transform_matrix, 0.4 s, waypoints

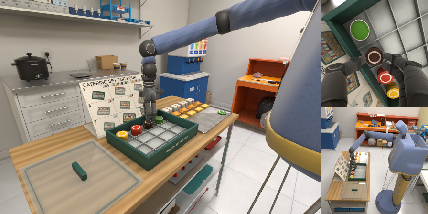R 754 -138 77, 1 0 -100, -89 45 -1, 45, tips 0 -34 176, 15 33 178, -15 33 178. Base. Camera 132 407 471, 65 -66 -37, -71 -71 3
matrix: -0.448 -0.894 0.007 0.754 -0.894 0.448 0.002 -0.138 -0.005 -0.006 -1.000 0.077; gripper: 0.045; thumb: 0.000 -0.034 0.176; index: 0.015 0.033 0.178; middle: -0.015 0.033 0.178
base: 0.000 0.000 0.000

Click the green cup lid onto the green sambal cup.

matrix: -0.474 -0.881 0.005 0.738 -0.881 0.474 -0.004 -0.181 0.001 -0.006 -1.000 0.112; gripper: 0.039; thumb: 0.000 -0.030 0.175; index: 0.015 0.030 0.177; middle: -0.015 0.030 0.177
base: 0.000 0.000 -0.001
